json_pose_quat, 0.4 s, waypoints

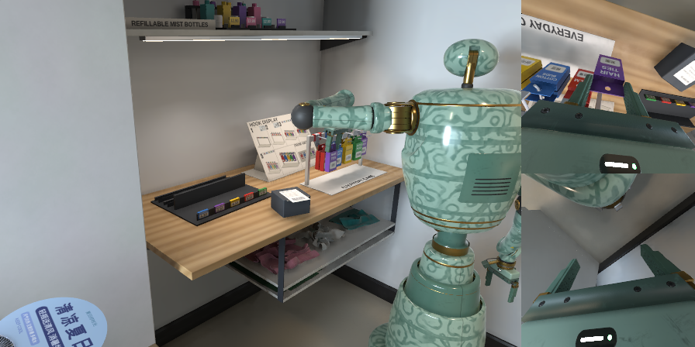R 87 -311 468, 0 0 -100, 98 18 0, 110. L 361 373 1030, 13 11 -99, -64 77 1, 54. Base. Camera -1287 834 1500, 94 -9 -33, -9 -100 1
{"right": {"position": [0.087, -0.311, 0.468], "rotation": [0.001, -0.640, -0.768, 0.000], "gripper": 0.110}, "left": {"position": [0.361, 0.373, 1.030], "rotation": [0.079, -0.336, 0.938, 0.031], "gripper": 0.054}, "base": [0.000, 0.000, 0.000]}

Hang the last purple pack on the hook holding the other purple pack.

{"right": {"position": [0.087, -0.311, 0.467]}, "left": {"position": [0.451, 0.251, 1.030], "rotation": [0.080, -0.331, 0.940, 0.029], "gripper": 0.045}}
